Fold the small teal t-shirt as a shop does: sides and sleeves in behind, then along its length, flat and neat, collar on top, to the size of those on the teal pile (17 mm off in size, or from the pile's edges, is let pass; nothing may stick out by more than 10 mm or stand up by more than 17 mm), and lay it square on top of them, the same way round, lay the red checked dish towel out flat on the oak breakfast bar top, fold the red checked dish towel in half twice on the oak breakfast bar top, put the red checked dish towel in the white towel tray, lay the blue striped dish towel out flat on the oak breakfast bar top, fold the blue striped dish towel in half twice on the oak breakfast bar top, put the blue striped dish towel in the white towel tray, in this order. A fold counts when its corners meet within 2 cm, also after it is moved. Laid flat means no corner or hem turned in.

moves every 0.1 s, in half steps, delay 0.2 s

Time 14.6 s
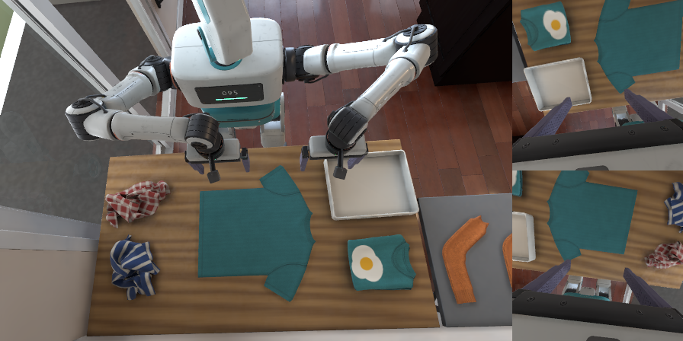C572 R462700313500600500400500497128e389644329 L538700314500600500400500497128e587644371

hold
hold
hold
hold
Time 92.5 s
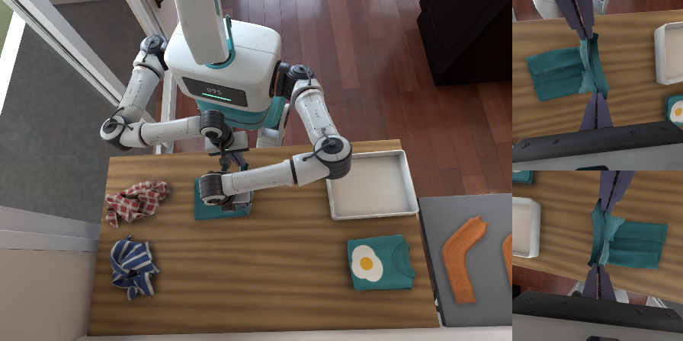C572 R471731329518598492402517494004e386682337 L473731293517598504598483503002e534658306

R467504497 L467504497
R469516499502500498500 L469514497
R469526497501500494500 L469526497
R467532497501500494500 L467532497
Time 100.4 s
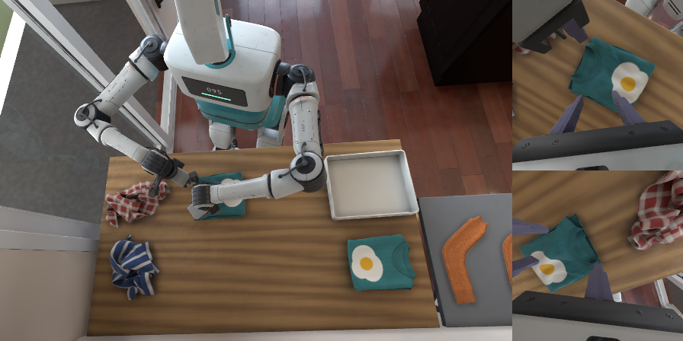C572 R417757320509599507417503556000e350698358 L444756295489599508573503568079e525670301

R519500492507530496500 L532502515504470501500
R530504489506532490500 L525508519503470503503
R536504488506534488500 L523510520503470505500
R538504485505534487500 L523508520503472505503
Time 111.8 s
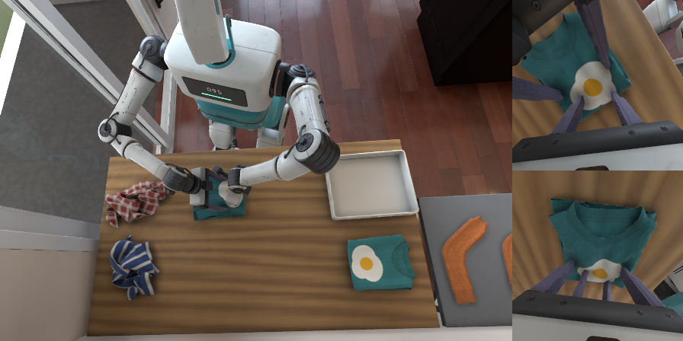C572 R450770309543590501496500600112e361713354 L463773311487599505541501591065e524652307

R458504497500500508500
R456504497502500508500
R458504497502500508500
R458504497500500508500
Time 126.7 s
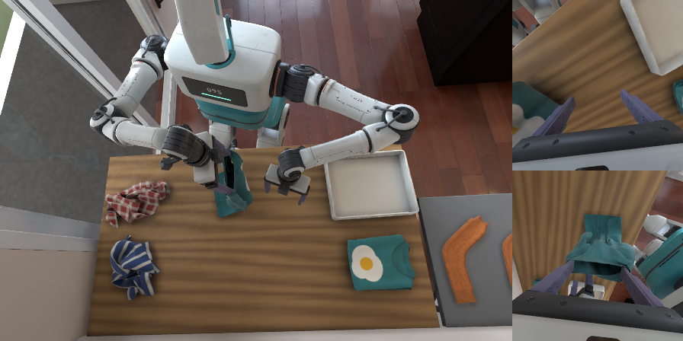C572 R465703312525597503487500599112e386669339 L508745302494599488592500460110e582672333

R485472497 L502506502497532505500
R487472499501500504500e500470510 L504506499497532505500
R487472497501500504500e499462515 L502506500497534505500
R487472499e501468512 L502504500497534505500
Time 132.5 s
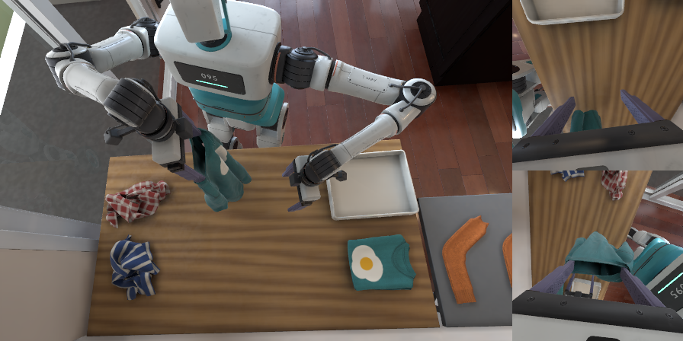C572 R453661309515599503484500599112e389624349 L512732303470595496514500401110e593667350

B500500563
B500500564
B500500559
B500500548
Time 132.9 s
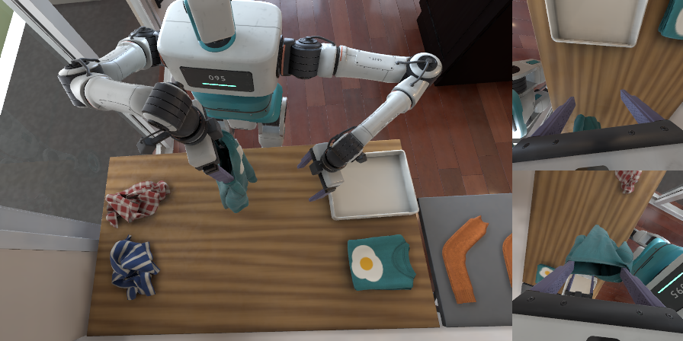C572 R473661309514599505466500594112e404624334 L531732313471595490533500405110e602668379

B500500533
B500500516
L498500498
hold
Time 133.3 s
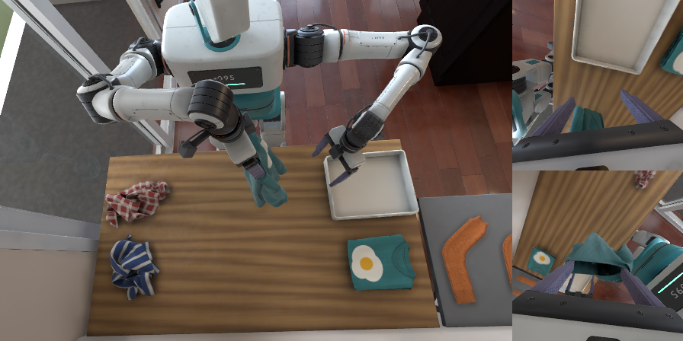C572 R486661311513599507454500589112e412624328 L543732323472595486545500411110e604668395

hold
R500500500 L500500500
hold
hold
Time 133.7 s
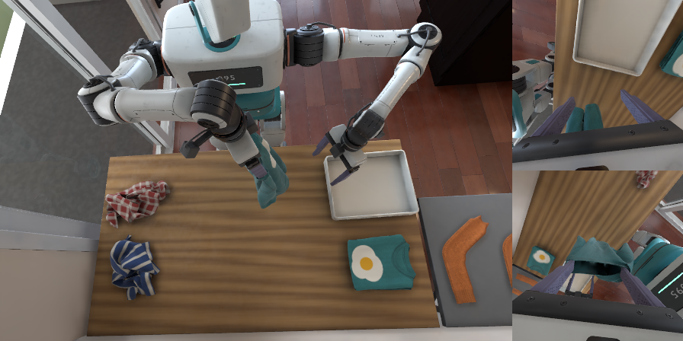C572 R485661311513599507454500589112e411624328 L543732323472595486545500411110e604668394

hold
hold
hold
hold
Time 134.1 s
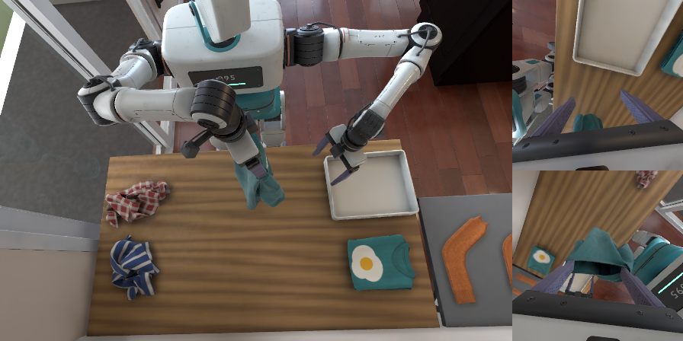C572 R485661311513599507454500589112e411624328 L543732323472595486545500411110e604668394

hold
hold
hold
hold
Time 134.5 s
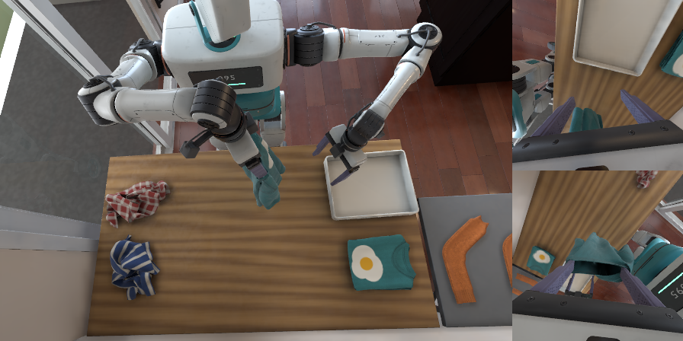C572 R485661311513599507454500589112e411624328 L543732323473595486545500411110e604668394

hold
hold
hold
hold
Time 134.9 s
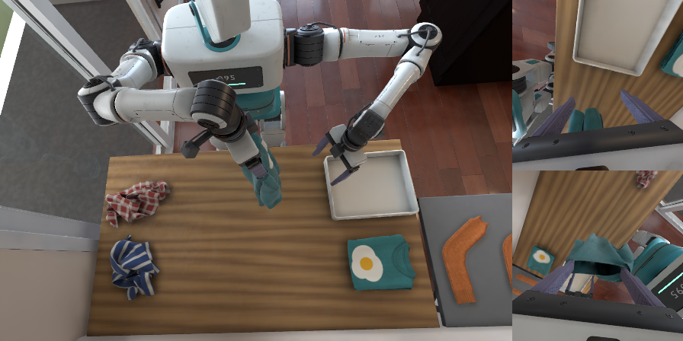C572 R485661311513599507454500589112e411624328 L543732323473595486545500411110e604668394

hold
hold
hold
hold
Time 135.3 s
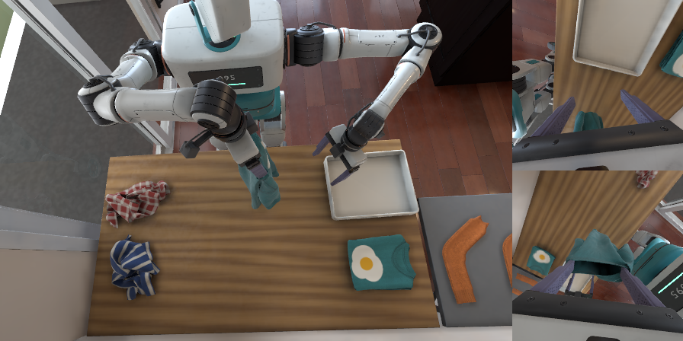C572 R485661311513599507454500589112e411624328 L543732323473595486545500411110e604668394

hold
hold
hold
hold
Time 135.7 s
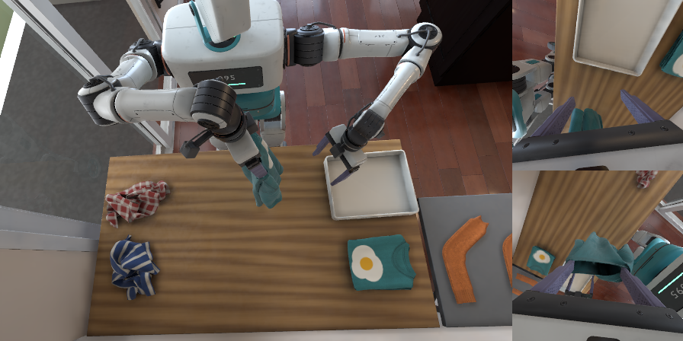C572 R485661311513599507454500589112e411624328 L543732323473595486545500411110e604668394

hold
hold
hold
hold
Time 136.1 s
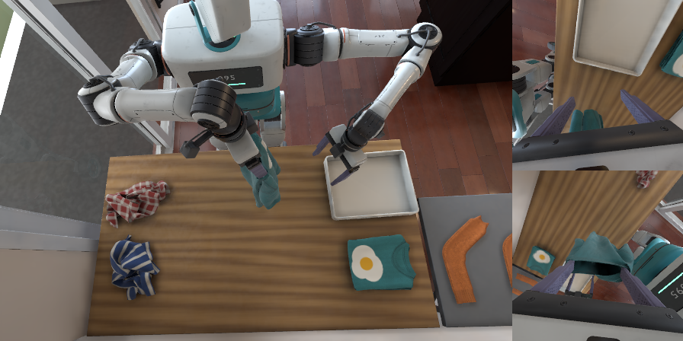C572 R485661311513599507454500589112e411624328 L543732323473595486545500411110e604668394

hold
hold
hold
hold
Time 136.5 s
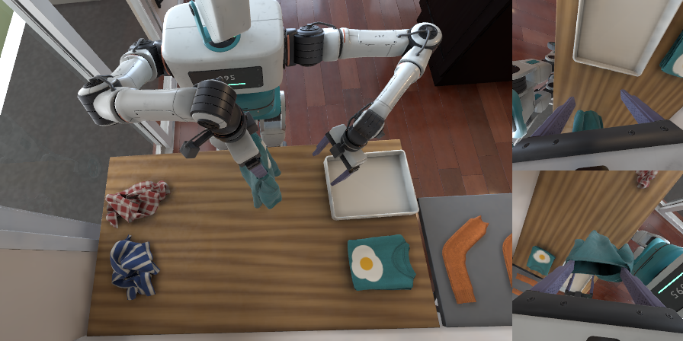C572 R485661311513599507454500589112e411624328 L543732323473595486545500411110e604668394

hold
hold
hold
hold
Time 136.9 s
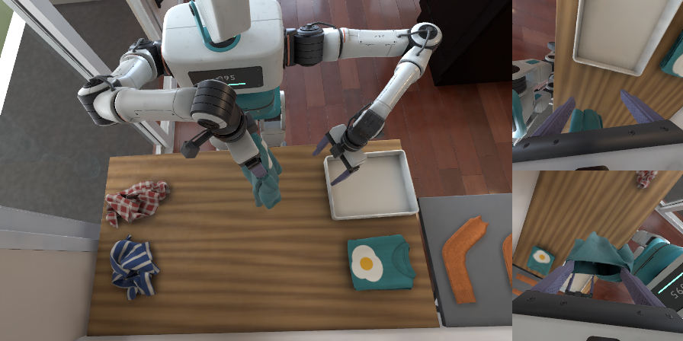C572 R485661311513599507454500589112e411624328 L543732323473595486545500411110e604668394

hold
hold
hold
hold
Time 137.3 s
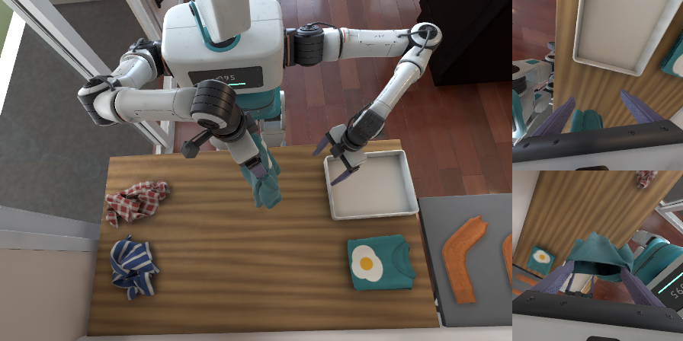C572 R485661311513599507454500589112e411624328 L543732323473595486545500411110e604668394

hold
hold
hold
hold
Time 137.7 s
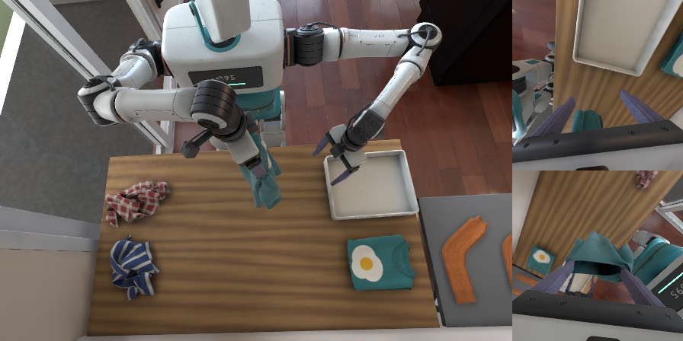C572 R485661311513599507454500589112e411624328 L543732323473595486545500411110e604668394

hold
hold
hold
R494498481495488505500 L502498498500506498500
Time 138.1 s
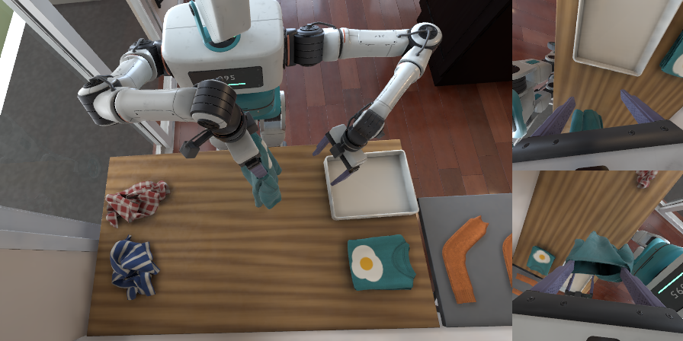C572 R485661311513599507454500589112e411624328 L543732323473595486545500411110e604668394

R487498462490478510500e523492509 L503496497500514498500
R488498456490476510500e524484515 L505496495502516498500
R488498456488474511500e524484517 L505494495502514498500
R486498454488474511500e524486515 L505494495500514498500
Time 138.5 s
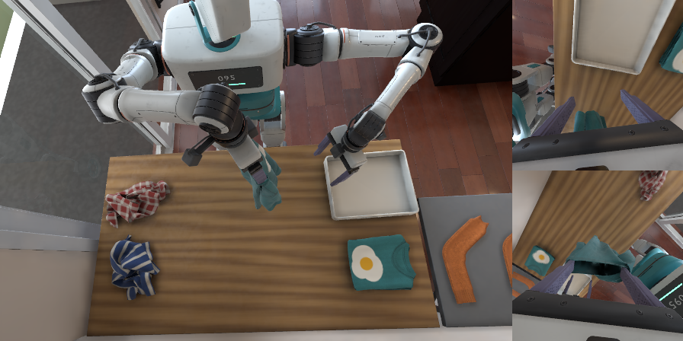C572 R484661305507600504444501583112e414623329 L543732322473595488539500408110e604667393

R486498454488474511500e523492511 L505494495500516498500
R486498454488474511500 L505494497499516496500
R488498454488474511500 L505496495499516496500
R488498456488474511500 L505496495502516498500
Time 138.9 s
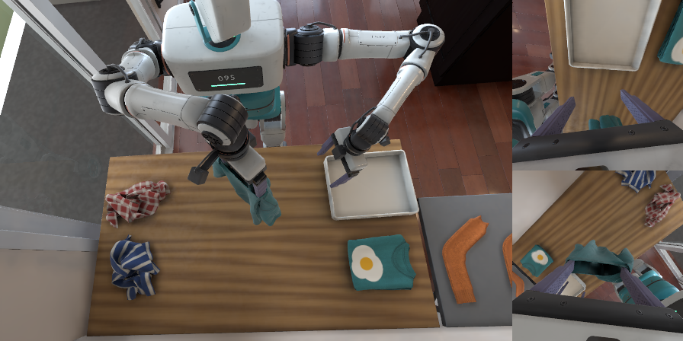C572 R480660294498600495427502568112e421621332 L545730321474596492526499403110e604665389

R486498456488474511500 L505494497502514498500
R486498456488476511500 L505494495499514496500
R488498454486476511500 L505496495499516496500
R490500447483478508500 L505496497502516498500
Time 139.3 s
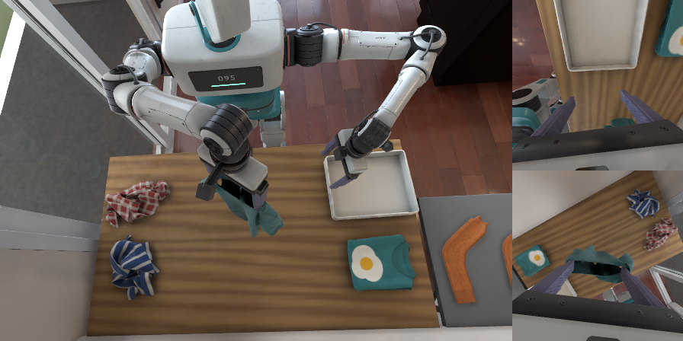C572 R477660284492599486415501552112e425622332 L546729320475597495514499401110e603663386

R495502442483480506500 L505494495502514498500
R497502439480480504500 L503494495500514498500
R499502439480480504500 L505496495500516498500
R497502439480482504500 L505496495499516496500
